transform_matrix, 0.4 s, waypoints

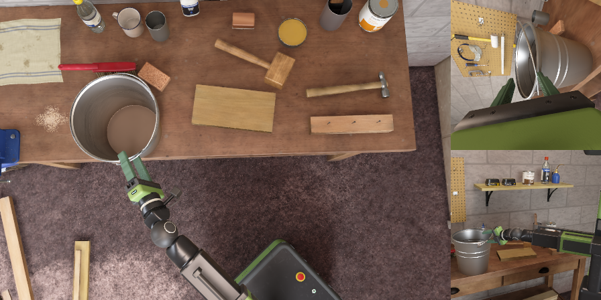R 80 883 287, 23 92 -32, 22 -37 -90, 57. Camera 210 600 1406, 8 9 -99, 73 -69 -1
matrix: 0.949 0.219 0.228 0.080 -0.137 -0.366 0.920 0.883 0.285 -0.904 -0.317 0.287; gripper: 0.057

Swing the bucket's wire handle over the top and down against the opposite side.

matrix: 0.815 0.537 0.216 0.065 -0.026 -0.340 0.940 0.891 0.578 -0.772 -0.263 0.301; gripper: 0.051
